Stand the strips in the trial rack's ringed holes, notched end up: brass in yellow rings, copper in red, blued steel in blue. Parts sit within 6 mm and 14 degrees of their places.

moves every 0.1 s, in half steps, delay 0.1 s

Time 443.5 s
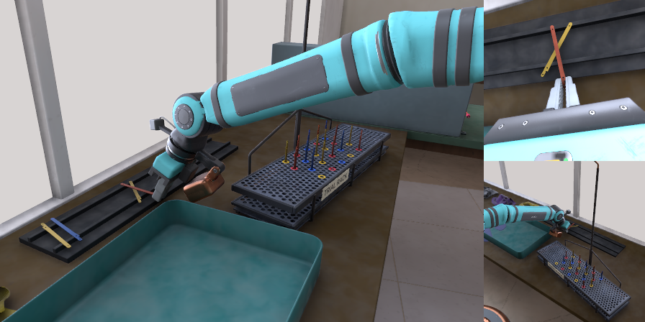C523 R457600437457588519540500592007

R565416510536450494500
R591406516552430492500
R611404519564420490500
R619406523569416488500
R621416523571418487500
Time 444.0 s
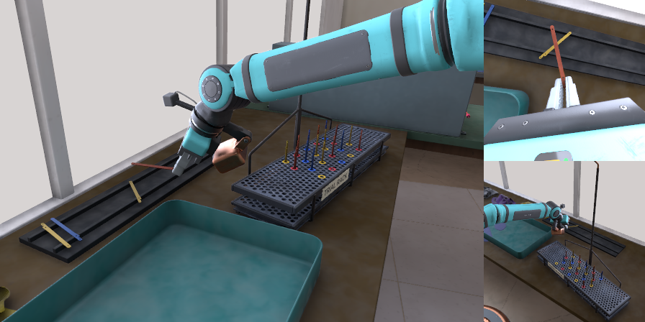C523 R471584439453584526504472596007

R622422523572422484500
R620428521571430485500
R615432519568436483500
R611436519566440485500
R608440518565444482500
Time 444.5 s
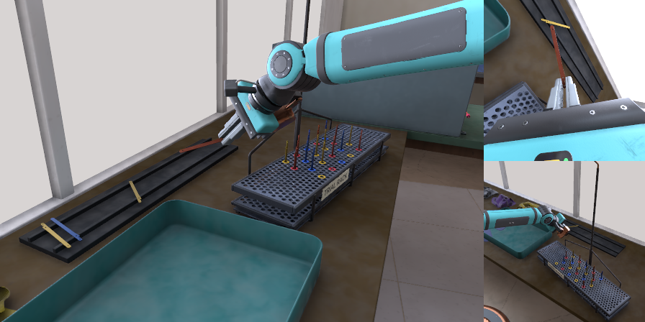C523 R496567444442573537454433559007

R607444519565448482500
R603446517565452482500
R602448517563454481500
R602450517565456480500
R603452516565458477500
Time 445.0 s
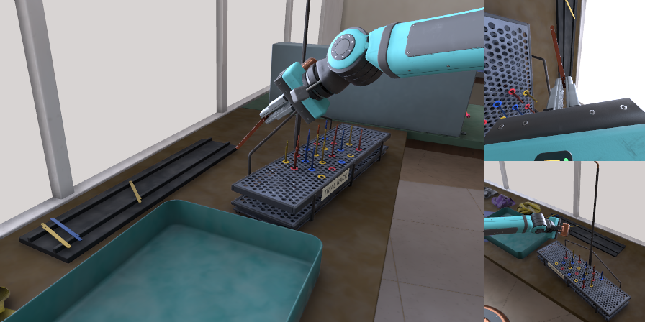C523 R518556448435561545432426503007

R603456516567458476500
R602460515569460473500
R602464515571460471500
R601468513573460468500
R597476514574462464500
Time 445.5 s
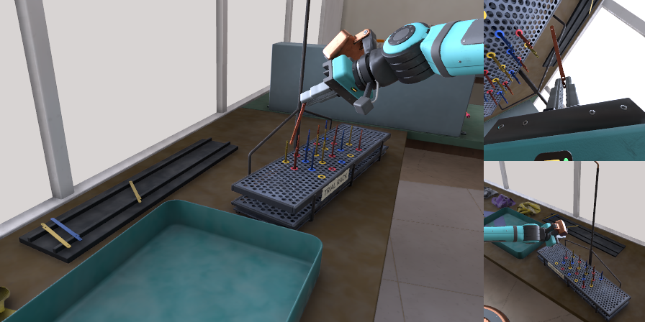C523 R539547451430549551429451450007

R586490512568466466500
R569506509556474471500
R546528506539482480500
R525552502522490489500
R511570501511496494500
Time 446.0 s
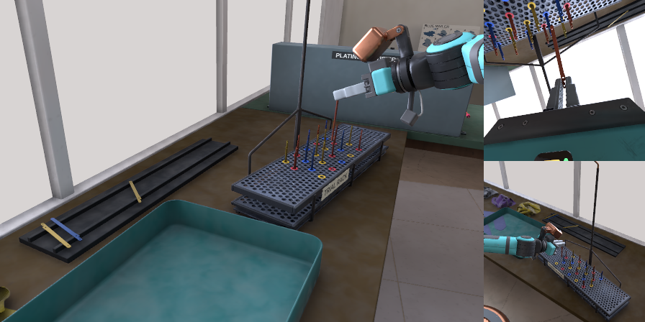C523 R556546454427541555438495422007

R504578499
R502564499
R502546499
R500524497
hold
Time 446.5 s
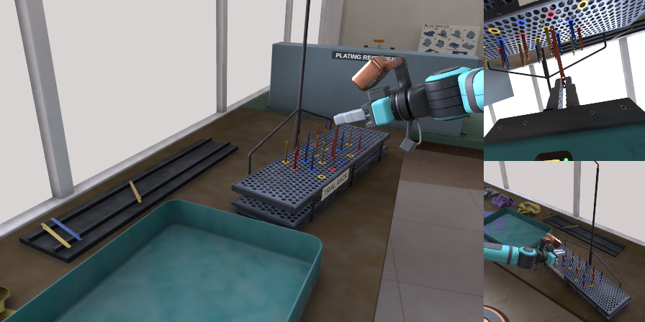C523 R557560454428540556439500421007

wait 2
R502498499
hold
R502500499
R499506496
R499512496
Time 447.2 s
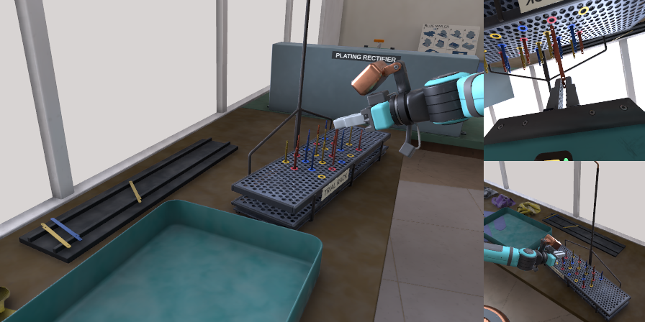C523 R557562454428540556439500421007

R499518496
R500528497
R499546498
R500556500
R502558499
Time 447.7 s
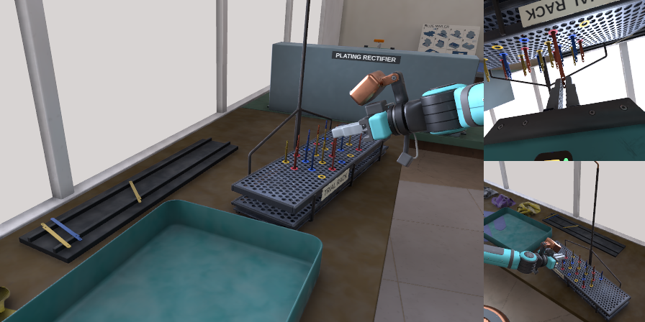C523 R556568454428540556439500421007

R502552499
R502540499
R502528499
R500514497
hold
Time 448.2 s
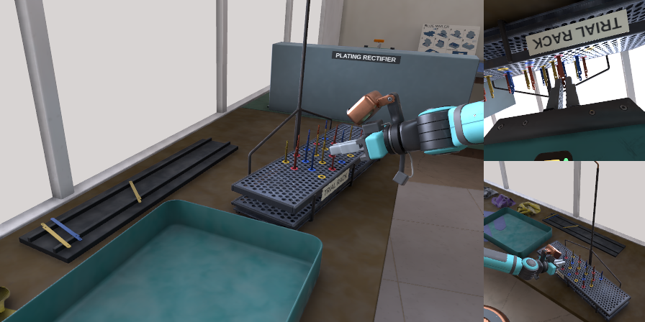C523 R557578454428540556439500421007

hold
R502498499
hold
R502498499500500500506
hold
hold
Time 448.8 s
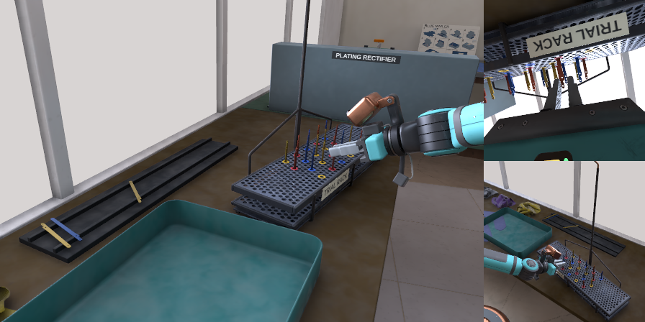C523 R557578454428540556439500421013

hold
hold
R502482499
R499466498500498500500
R489452496503494498500
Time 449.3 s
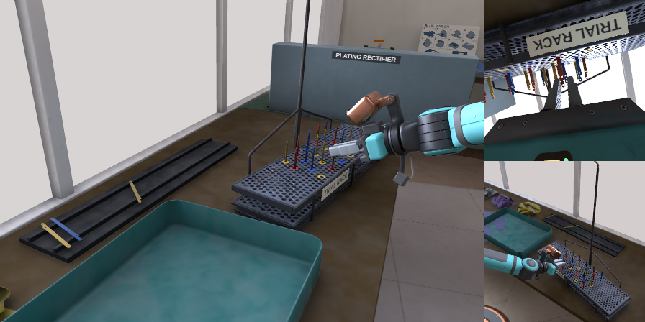C523 R557577454428540556439500421013

R474448492508488491500
R439452486514474479500
R406458479522458469500
R373472472531444460500
R354482467537434456500
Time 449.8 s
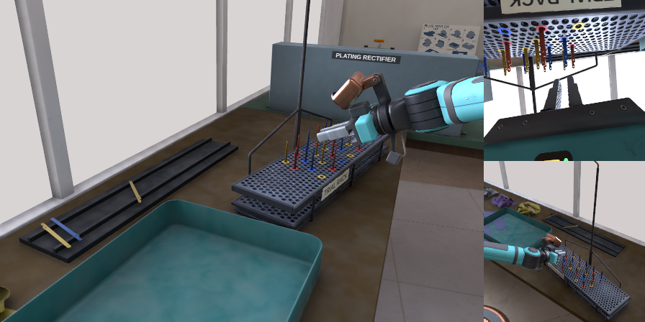C523 R545568452424545547454515412013

R343492465538428454500
R338502465539424453500
R338512469537422453500
R339520470538420453500
R341528473537420452500
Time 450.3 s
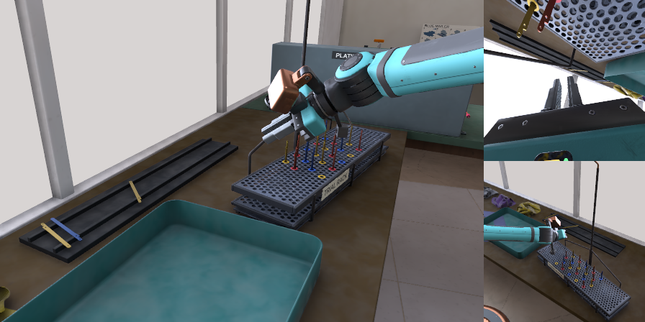C523 R512568446425562522513546412013

R343536477538418451500
R347542483537416450500
R352548488536414450500
R358552492533414449500
R364552496531414449500
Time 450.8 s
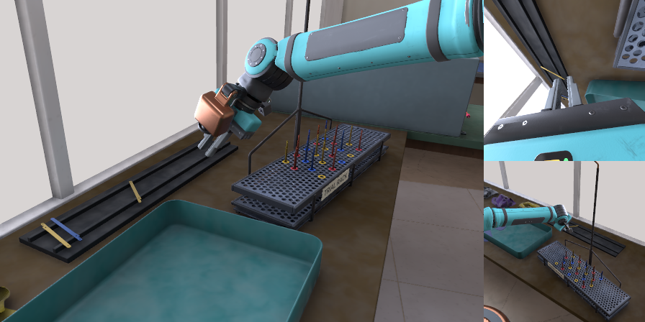C523 R480576442445584502574549453013

R369554500530414449500
R375554503528416449500
R388554506522420450500
R402550508517428454500
R423546508512440463500
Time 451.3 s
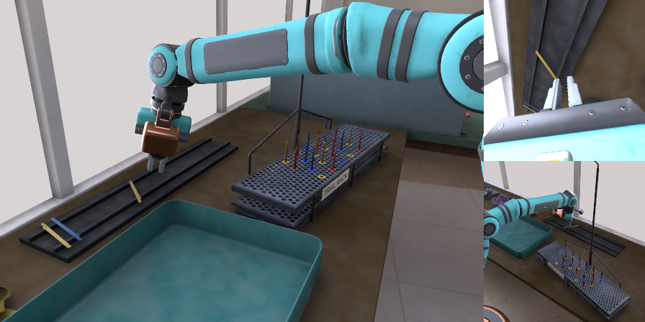C523 R453588443482598497597519516013

R443540508508454471500
R465530506506470481500
R481520504504482489500
R493510501
hold
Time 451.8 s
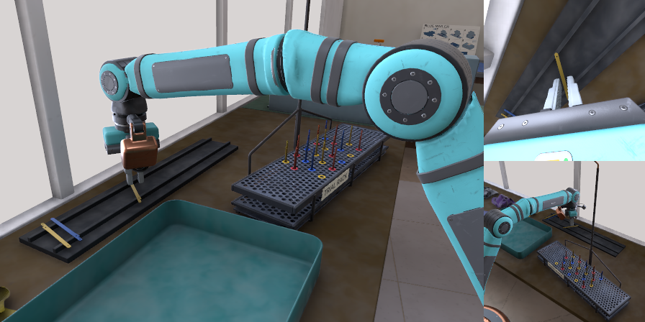C523 R443596444500600500590500543013

hold
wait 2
R500512500
R499524502
R499532502
R499528502
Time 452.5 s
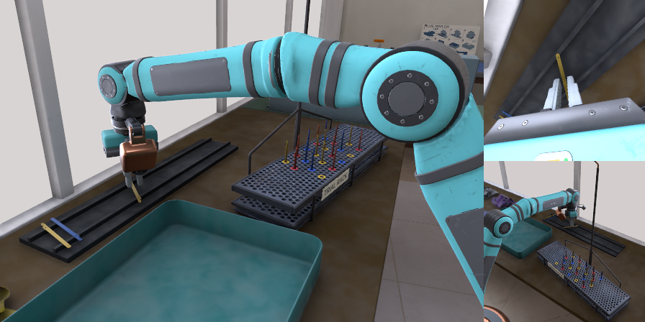C523 R442598444500600500590500543013

R502516501
hold
hold
hold
R502498501500500500497
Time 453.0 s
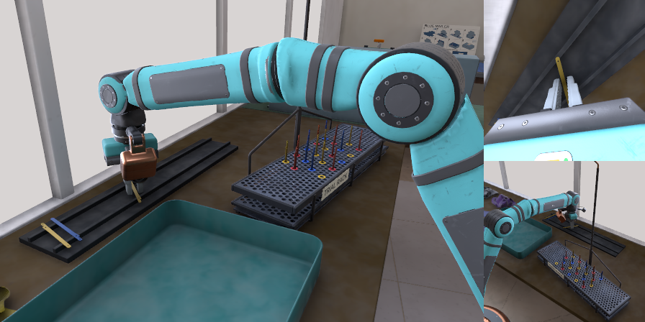C523 R442602444500600500590500543013

R502498501500500500496
hold
R503496499500500500497
hold
hold
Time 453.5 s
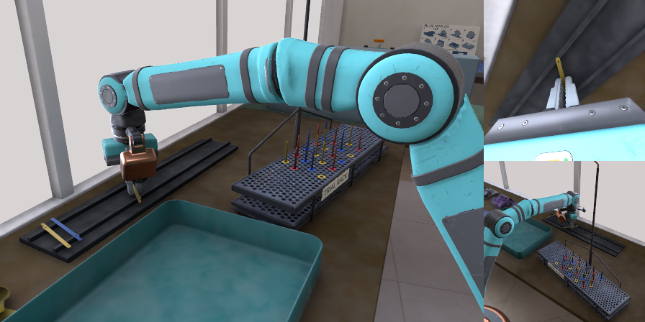C523 R442602444500600500590500543007

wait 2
R502484501
R505472504500498500500
R510466516500492500500
R517472533500484500500
R530482557500474500500
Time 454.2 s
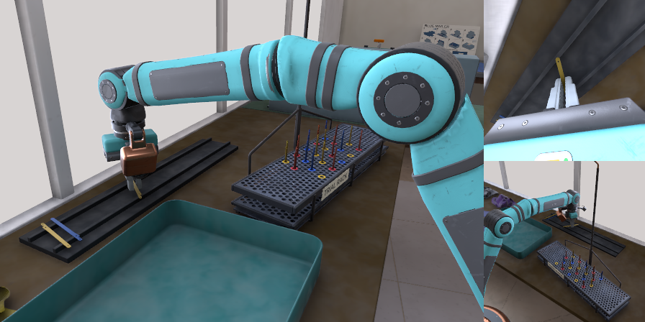C523 R442599445500600500590500545007

R538490574500466500500
R539496576500464500500
R532502564500468500500
R522512541500478500500
R512520523
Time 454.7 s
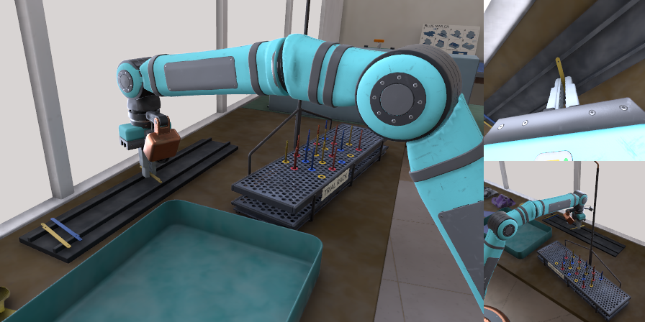C523 R449598458500600500578500563007

R506522508
R504520504
hold
hold
hold
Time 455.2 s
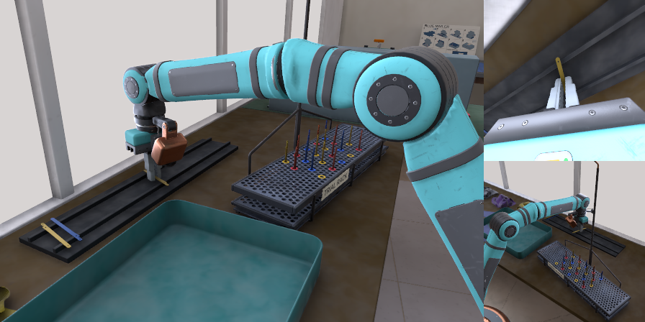C523 R450602461500600500574500567007

hold
R501498499500500500507
hold
hold
hold
hold
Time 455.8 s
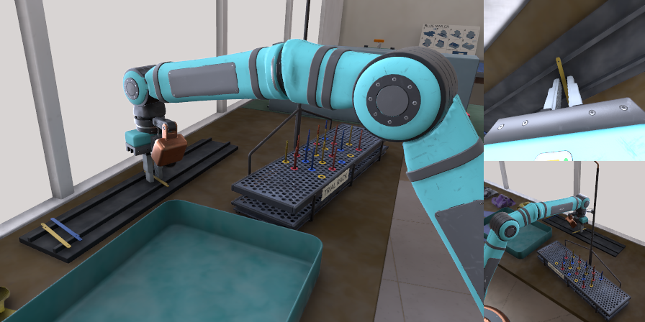C523 R450602461501600500574500567014

hold
R503482500
R504468498503500503500
R511458491511500512500
R519458479521500522500
R531468466536500532500
R540480455545500540500
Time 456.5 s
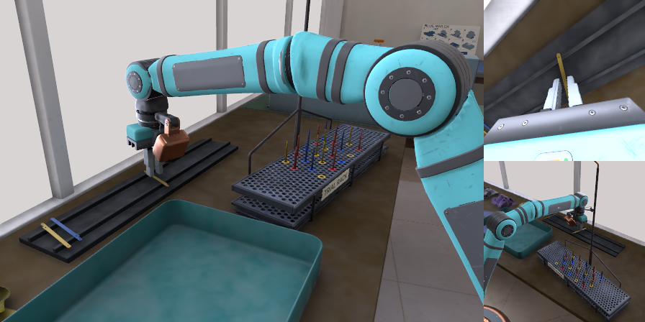C523 R451597460495600505574500567014

R541490454546500541500
R537494458542500537500
R527496470531498528500
R517498481519498517500
hold
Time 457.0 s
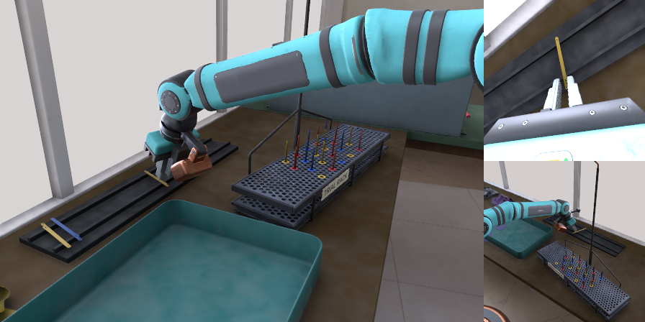C523 R458595452470589534575500567014

R505498494504500504500
hold
hold
hold
hold
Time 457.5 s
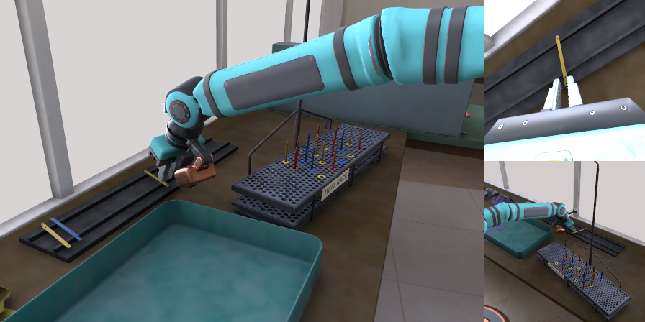C523 R459595451466586538574500567014

R501510501
R501524501
R501530501499502501500
R503528500
hold
R503506500500500500500
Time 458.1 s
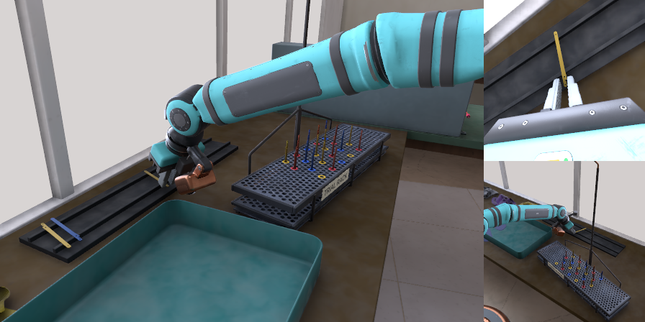C523 R459600451466586537575500567014

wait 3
R501498499500500500497
R501498499500500500496
hold
hold
R503496500
